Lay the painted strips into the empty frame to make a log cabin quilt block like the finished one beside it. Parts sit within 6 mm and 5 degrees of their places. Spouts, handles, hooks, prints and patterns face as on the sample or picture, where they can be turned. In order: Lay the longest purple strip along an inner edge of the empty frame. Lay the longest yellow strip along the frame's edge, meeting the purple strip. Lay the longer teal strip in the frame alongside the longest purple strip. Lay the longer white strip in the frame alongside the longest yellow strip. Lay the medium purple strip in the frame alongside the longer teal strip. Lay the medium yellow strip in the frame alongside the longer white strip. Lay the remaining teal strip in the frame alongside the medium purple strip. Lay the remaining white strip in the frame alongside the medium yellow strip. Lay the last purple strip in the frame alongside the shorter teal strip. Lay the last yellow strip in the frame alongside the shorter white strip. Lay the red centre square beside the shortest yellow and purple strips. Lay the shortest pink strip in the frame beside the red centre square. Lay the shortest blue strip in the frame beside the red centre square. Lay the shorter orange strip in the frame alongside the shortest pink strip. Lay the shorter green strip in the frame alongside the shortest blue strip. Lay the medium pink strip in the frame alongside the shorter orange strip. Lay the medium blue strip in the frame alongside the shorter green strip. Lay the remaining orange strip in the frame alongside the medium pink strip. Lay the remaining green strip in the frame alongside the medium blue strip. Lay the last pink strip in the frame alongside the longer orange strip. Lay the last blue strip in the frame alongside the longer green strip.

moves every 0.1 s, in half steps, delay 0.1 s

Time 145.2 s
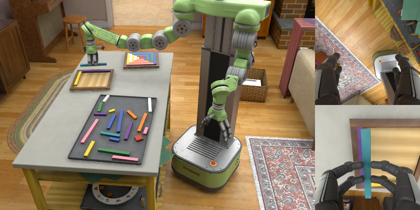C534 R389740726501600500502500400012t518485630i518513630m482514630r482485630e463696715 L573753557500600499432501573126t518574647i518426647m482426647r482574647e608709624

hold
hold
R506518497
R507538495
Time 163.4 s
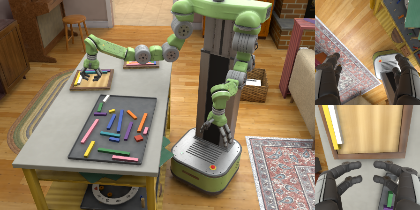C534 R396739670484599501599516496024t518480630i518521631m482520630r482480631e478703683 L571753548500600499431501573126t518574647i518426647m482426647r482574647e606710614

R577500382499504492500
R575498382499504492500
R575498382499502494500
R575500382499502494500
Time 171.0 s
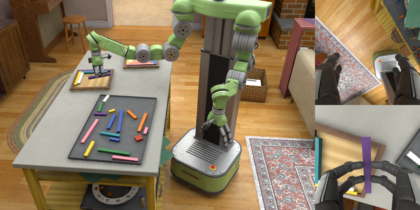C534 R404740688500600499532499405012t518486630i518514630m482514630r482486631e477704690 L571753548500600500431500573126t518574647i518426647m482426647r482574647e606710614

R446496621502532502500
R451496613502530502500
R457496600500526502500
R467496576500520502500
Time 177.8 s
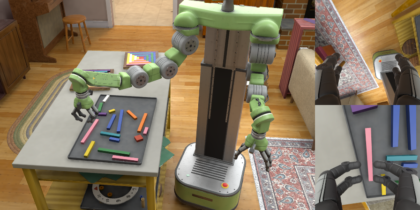C534 R409740562500600500597500474025t518479631i518520630m482520631r482480631e475696599 L610753502500600500415500552126t518574647i518426647m482426647r482574647e626710576

B527518527
B517510517
hold
hold
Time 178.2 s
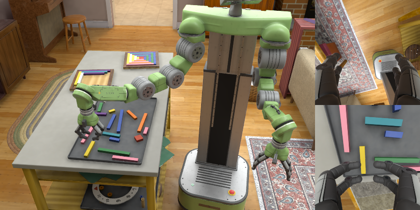C534 R420740532499600500598501482025t518479631i518520630m482520631r482480631e482696575 L625753490500600500411500545126t518574647i518426647m482426647r482574647e634710565

hold
hold
hold
hold
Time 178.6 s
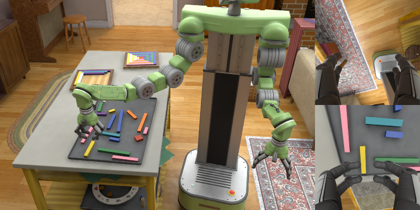C534 R419739534500600499598500482025t518479631i518520630m482520631r482480631e481696575 L624752491501600499411501545126t518574647i518426647m482426647r482574647e634710565

hold
hold
hold
R495520505500500504500
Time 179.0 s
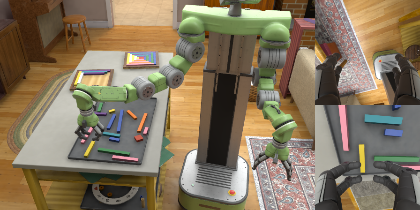C534 R419740532500600500598500482025t518479631i518520630m482520631r482480631e482696575 L625753490500600500410500545126t518574647i518426647m482426647r482574647e634710565

R489544505501502506500
R487560506501502508500
R485558506501502508500 L502500500
R491552505501500506500
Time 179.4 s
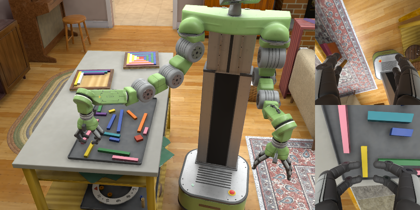C534 R417747533496600500598504481025t518479631i518520630m482520631r482480631e482700575 L625753490500600500411501545126t518574647i518426647m482426647r482574647e634710565

R495538505501500506500
R500526504
R502518502
hold
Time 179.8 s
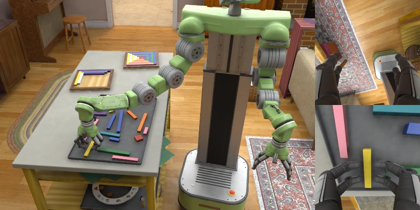C534 R415757534493600501598507481025t518479631i518520630m482520631r482480631e483705576 L625753490500600500411501545126t518574647i518426647m482426647r482574647e634710565

hold
R502498502
hold
Rt500504500i500497500m500497500r500503500
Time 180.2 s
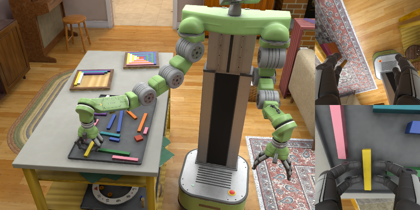C534 R415758534493600501598507481025t518479631i518520630m482520631r482480631e483705576 L625753490500600500411501545126t518574647i518426647m482426647r482574647e634710564

Rt500506500i500495500m500495500r500505500
Rm500495500r500505500
Rt500504500i500495500m500495500r500505500
Ri500495500m500495500r500505500
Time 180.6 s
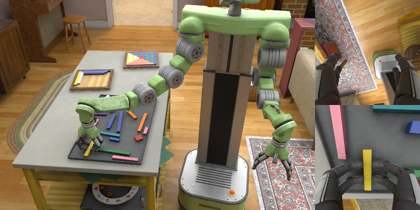C534 R415758534493600501598507481015t518485631i518516631m482516631r482484631e483706576 L625753490500600500411501545126t518574647i518426647m482426647r482574647e634710564

Rt500498500i500499500m500499500r500501500
Rt500500498i500497498m500497498r500503498
Rt500502497i500495496m500495496r500505496
R502496502i500495497m500495497
R502482502r500505498
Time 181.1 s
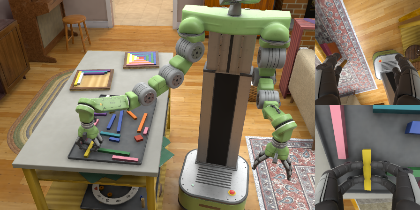C534 R415758534493600501598507481013t518485630i518514630m482514630r482485630e483706576 L625753490500600500411501545126t518574647i518426647m482426647r482574647e634710564

R500466504m500495498
R499448510i500495498m500494497r500506497
R497440525500498500500t500503499r500507497
R490440548500494498500i500494497m500493496r500508495
